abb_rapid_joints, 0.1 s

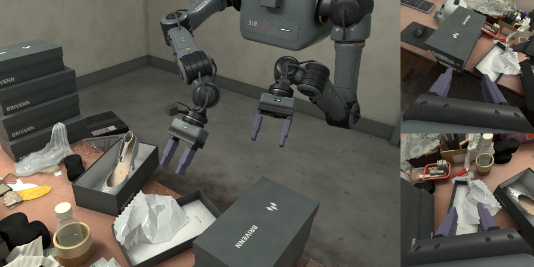R joints 75 -5 -87 57 -56 -46 -48, 657 95 199, 63 3 -78, 5 -100 0, 47. L joints -3 11 -1 138 -63 -97 -95, 437 244 250, 67 23 -71, 33 -94 0, 67. Torso joints 453. Base. Camera 1142 624 729, -64 -57 -51, -68 74 2
T_ROB_R: MoveAbsJ [74.6,-4.9,-86.8,56.7,-56.2,-45.9,-48.0], vmax, fine, tool0;
T_ROB_R: g_MoveTo 47.0;
T_ROB_L: MoveAbsJ [-3.0,10.5,-0.8,138.3,-63.4,-97.3,-94.7], vmax, fine, tool0;
T_ROB_L: g_MoveTo 67.0;
Set_torso [452.9];
Set_base [0.0,0.0,0.0];

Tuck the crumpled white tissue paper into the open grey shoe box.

T_ROB_R: MoveAbsJ [74.9,-4.8,-86.5,56.9,-56.8,-45.9,-47.6], vmax, fine, tool0;
T_ROB_L: MoveAbsJ [-3.0,9.1,0.0,138.8,-62.6,-98.0,-97.1], vmax, fine, tool0;
Set_torso [428.1];
Set_base [0.0,0.1,0.0];
